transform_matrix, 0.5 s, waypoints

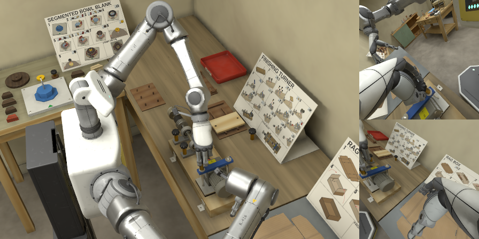R 478 -266 247, -22 12 -97, 89 43 -15, 104, tips 9 -10 133, 25 112 135, 6 113 135, -11 113 131. L 408 0 214, 0 0 -100, 12 99 0, 23, tips 15 -30 134, 25 -70 135, 7 -69 135, -12 -46 60. Base. Camera 127 -1173 1492, 14 73 -66, 96 -26 -9
right matrix: -0.403 0.888 -0.221 0.478 0.893 0.435 0.118 -0.266 0.201 -0.149 -0.968 0.247; gripper: 0.104; thumb: 0.009 -0.010 0.133; index: 0.025 0.112 0.135; middle: 0.006 0.113 0.135; ring: -0.011 0.113 0.131
left matrix: -0.992 0.123 0.001 0.408 0.123 0.992 0.000 0.000 -0.001 0.000 -1.000 0.214; gripper: 0.023; thumb: 0.015 -0.030 0.134; index: 0.025 -0.070 0.135; middle: 0.007 -0.069 0.135; ring: -0.012 -0.046 0.060
base: 0.000 0.000 0.000

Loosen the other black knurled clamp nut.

right matrix: -0.403 0.888 -0.220 0.477 0.893 0.434 0.117 -0.266 0.200 -0.149 -0.968 0.248; middle: 0.007 0.113 0.135
left matrix: -0.996 0.093 -0.002 0.406 0.093 0.996 0.002 0.000 0.003 0.002 -1.000 0.213; gripper: 0.026; thumb: 0.015 -0.029 0.134; index: 0.026 -0.071 0.135; middle: 0.007 -0.070 0.135
